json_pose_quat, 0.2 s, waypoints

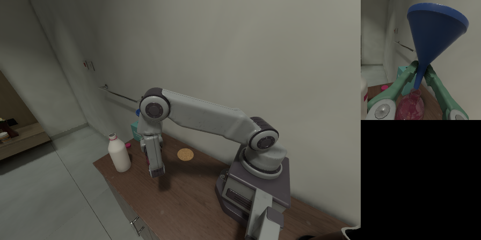R 452 101 242, 81 -56 17, -56 -83 -1, 10. Camera 53 388 569, 51 -69 -52, -80 -59 0
{"arm": {"position": [0.452, 0.101, 0.242], "rotation": [0.222, 0.616, -0.195, 0.731], "gripper": 0.010}}

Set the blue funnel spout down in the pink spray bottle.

{"arm": {"position": [0.452, 0.098, 0.232], "rotation": [0.222, 0.616, -0.196, 0.730], "gripper": 0.000}}
